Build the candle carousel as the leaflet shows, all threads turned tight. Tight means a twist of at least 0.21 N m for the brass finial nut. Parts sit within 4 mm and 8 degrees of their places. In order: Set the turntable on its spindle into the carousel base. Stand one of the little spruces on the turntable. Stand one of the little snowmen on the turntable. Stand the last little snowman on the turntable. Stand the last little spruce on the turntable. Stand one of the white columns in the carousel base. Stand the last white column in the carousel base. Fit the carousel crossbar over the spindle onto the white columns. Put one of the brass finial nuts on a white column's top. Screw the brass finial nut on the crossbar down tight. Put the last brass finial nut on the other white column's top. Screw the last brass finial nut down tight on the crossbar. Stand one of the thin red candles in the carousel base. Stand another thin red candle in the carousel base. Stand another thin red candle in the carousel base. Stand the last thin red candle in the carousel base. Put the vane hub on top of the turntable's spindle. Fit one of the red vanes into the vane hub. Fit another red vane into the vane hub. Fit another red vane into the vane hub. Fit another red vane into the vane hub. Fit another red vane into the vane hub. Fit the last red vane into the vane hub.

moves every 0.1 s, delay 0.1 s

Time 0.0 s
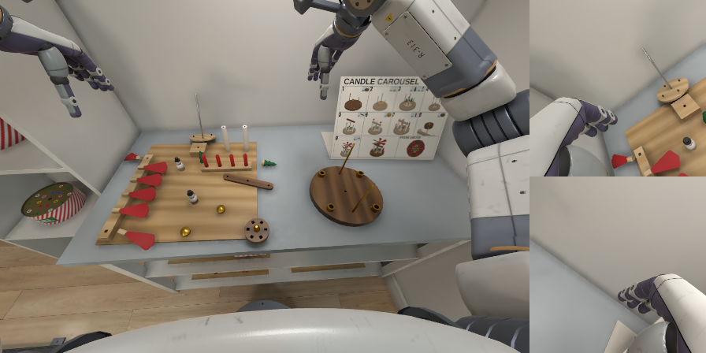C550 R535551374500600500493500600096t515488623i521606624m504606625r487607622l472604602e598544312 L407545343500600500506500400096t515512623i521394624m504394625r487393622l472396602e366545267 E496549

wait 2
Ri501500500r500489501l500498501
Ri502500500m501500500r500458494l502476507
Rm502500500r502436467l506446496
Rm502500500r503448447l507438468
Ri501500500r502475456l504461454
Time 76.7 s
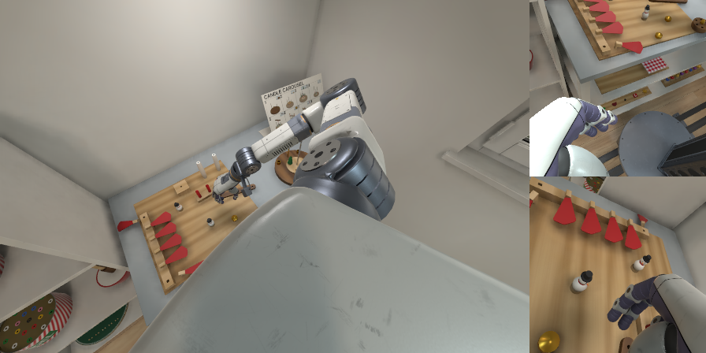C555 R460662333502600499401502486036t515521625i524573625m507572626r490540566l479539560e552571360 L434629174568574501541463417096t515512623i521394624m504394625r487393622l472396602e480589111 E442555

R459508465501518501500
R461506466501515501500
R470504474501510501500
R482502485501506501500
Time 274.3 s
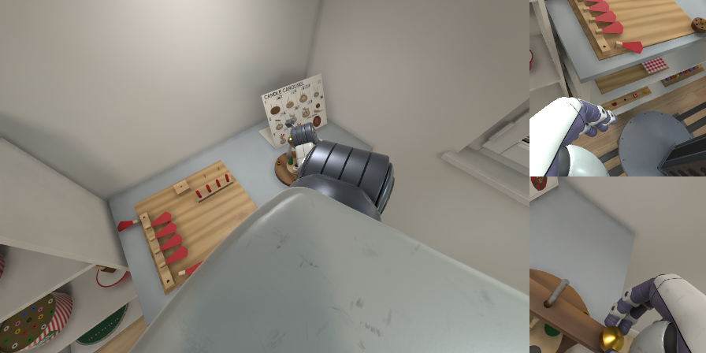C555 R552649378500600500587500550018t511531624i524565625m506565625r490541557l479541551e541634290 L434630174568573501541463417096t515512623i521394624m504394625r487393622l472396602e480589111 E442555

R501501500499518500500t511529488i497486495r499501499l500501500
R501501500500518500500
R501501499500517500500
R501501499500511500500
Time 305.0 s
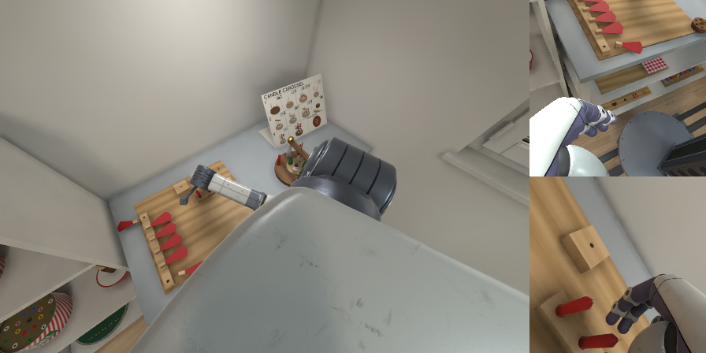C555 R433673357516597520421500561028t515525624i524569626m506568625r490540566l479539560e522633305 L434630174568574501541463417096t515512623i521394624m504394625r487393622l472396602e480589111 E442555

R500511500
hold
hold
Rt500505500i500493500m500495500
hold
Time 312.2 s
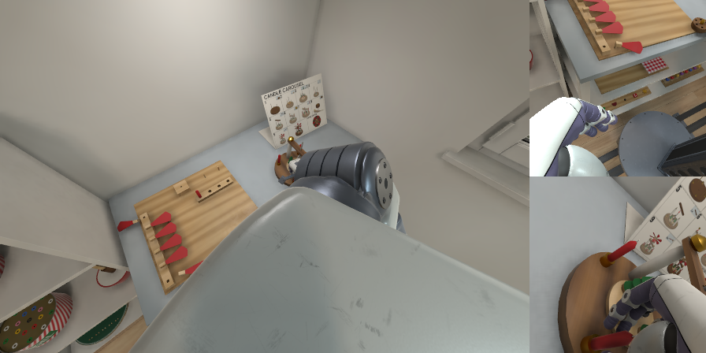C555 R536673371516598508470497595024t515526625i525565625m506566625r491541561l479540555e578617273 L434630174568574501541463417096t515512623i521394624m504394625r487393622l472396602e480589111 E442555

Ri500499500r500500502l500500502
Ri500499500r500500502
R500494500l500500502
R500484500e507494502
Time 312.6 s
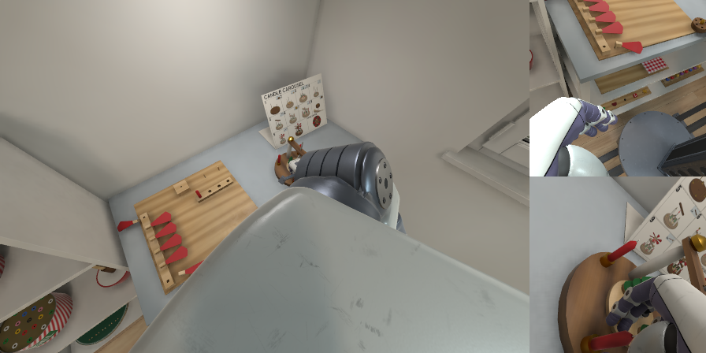C555 R536673371516598508470497595026t515526625i524567625m506568625r491540565l479540557e578617273 L434630174568574501541463417096t515512623i521394624m504394625r487393622l472396602e480589111 E442555

R500474500t500499500i500501500m500501500e510492504
R500469500l500499501e511492505
R494471499500499500500e507495506
R483477497500498501500e501500507
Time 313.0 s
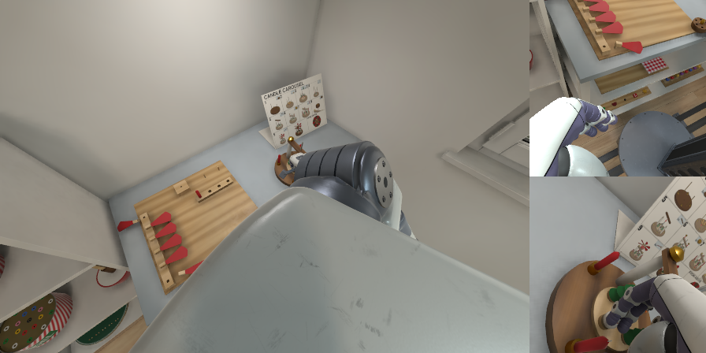C555 R536662371516598509470497595028t515525625i524568626m506568625r491540566l478539559e581615274 L434630174568574501541463417096t515512623i521394624m504394625r487393622l472396602e480589111 E442555

R468484494500496501500
R453491492499493501500
R443495490499490501500
R438498489498487502500
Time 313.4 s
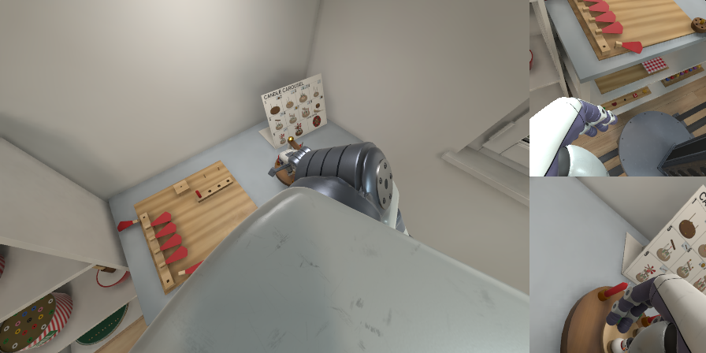C555 R521656368514599509462497593028t515525625i524568626m506568625r491540566l478539559e579617278 L434630174568574501541463417096t515512623i521394624m504394625r487393622l472396602e480589111 E442555

R437501488498485503500
R436502489498484503500
R437502489497483503500
R436503488497482503500
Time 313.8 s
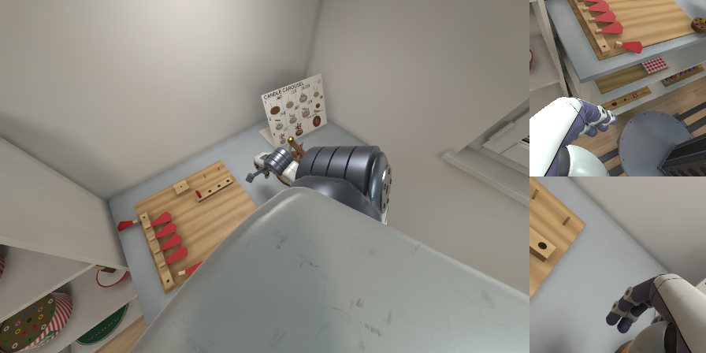C555 R491657363508599509441498581028t515525625i524568626m506568625r491540566l478539559e567624291 L434630174568574501541463417096t515512623i521394624m504394625r487393622l472396602e480589111 E442555

R436504488497482503500
R437504489497482502500
R437503489497483502500
R436504489496483502500
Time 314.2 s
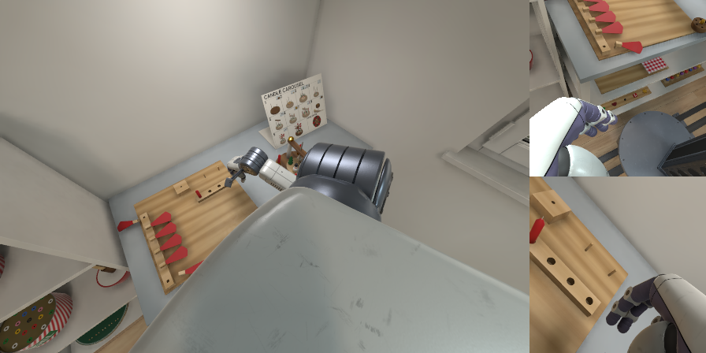C555 R468658359504600507425499566028t515525625i524568626m506568625r491540566l478539559e558627300 L434630174568574501541463417096t515512623i521394624m504394625r487393622l472396602e480589111 E442555

R436504489497484502500
R436503489497486502500
R438503488497488502500
R443502490498490501500
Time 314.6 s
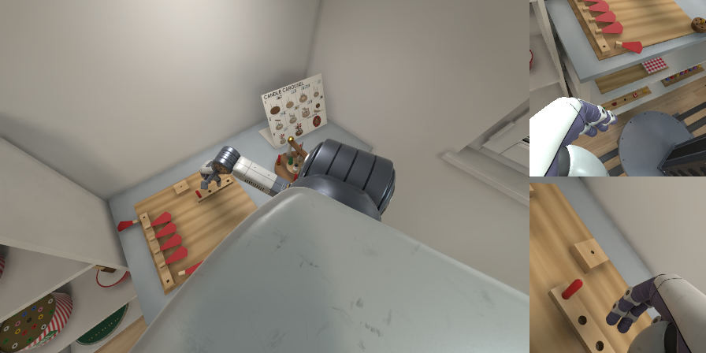C555 R441660354501600502412500548028t515525625i524568626m506568625r491540566l478539559e539630311 L434630174568574501541463417096t515512623i521394624m504394625r487393622l472396602e480589111 E442555

R452501491499493501500
R466500494499496501500
R480500496499497501500
R492500499
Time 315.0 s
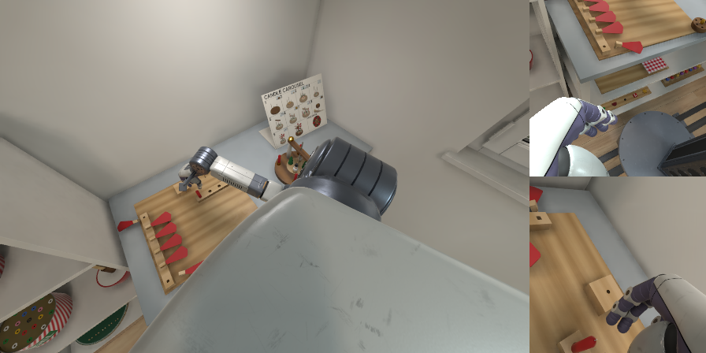C555 R424660350501600501408500540028t515525625i524568626m506568625r491540566l478539559e523630314 L434630174568574501541463417096t515512623i521394624m504394625r487393622l472396602e480589111 E442555

hold
hold
hold
R501512500
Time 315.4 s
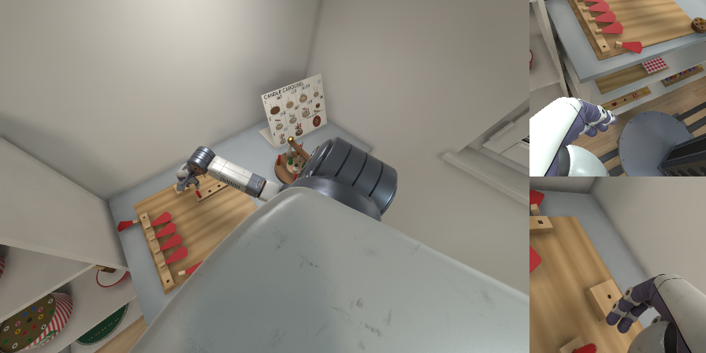C555 R422660350500600500408500539028t515525625i524568626m506568625r491540566l478539559e520630315 L434630174568574501541463417096t515512623i521394624m504394625r487393622l472396602e480589111 E442555

R501524499500501500500
R501531499
R501531500
R501527501
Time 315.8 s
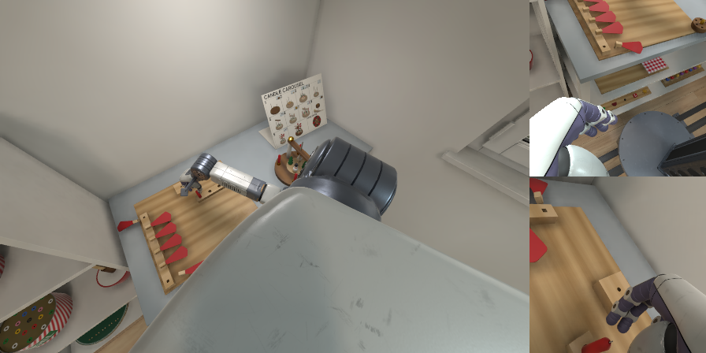C555 R423669350500600500408500539028t515525625i524568626m506568625r491540566l478539559e521630313 L434630174568574501541463417096t515512623i521394624m504394625r487393622l472396602e480589111 E442555

R500520500
R500510500
R500503500500500501500
hold
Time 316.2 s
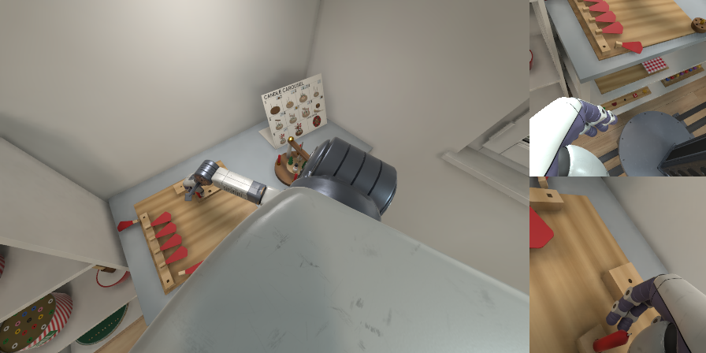C555 R423676350500600500408500539028t515525625i524568626m506568625r491540566l478539559e522631311 L434630174568574501541463417096t515512623i521394624m504394625r487393622l472396602e480589111 E442555

Rt500506500i500494500m500495500
R500500500
Rt500506500i500494500m500495500
Rt500505500i500494500m500495500
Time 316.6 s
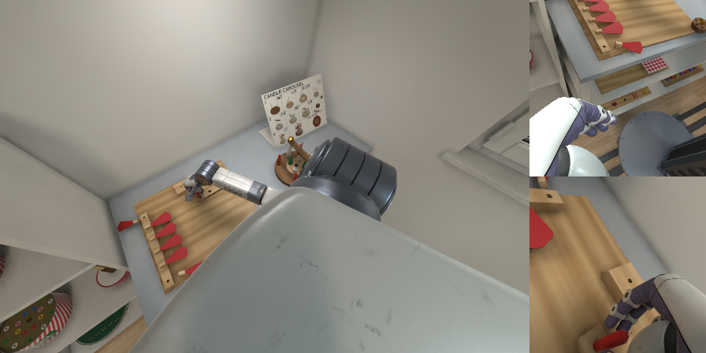C555 R423677350499600500408499539018t515530625i524563626m506564625r491540566l478539559e522631311 L434630174568574501541463417096t515512623i521394624m504394625r487393622l472396602e480589111 E442555

Rt500505500i500494500m500495500
Rt500505500i500494500m500495500
Rt500505500i500494500m500494500
Rt500501500i500498500m500494500
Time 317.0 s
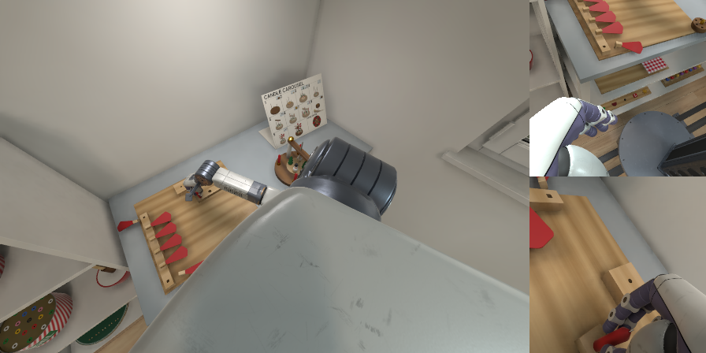C555 R423677350499600500408499539009t515534625i524558626m506559626r491540566l478539559e522631311 L434630174568574501541463417096t515512623i521394624m504394625r487393622l472396602e480589111 E442555

Rt500502499i500497499m500499499
Rt501508497i499496498m500499498r499500499
Rr500500497l501501498
Rt501508498i499497499m500498499
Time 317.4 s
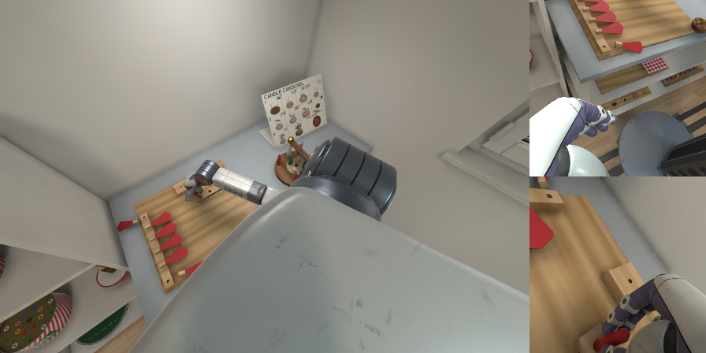C555 R423677350499600500408499539006t515535624i524556626m507558625r490540565l479539559e522631311 L434630174568574501541463417096t515512623i521394624m504394625r487393622l472396602e480589111 E442555

Rt501506499r500500497l501500497
Rr500500497l500500498
Rl500500498
Rr500501498
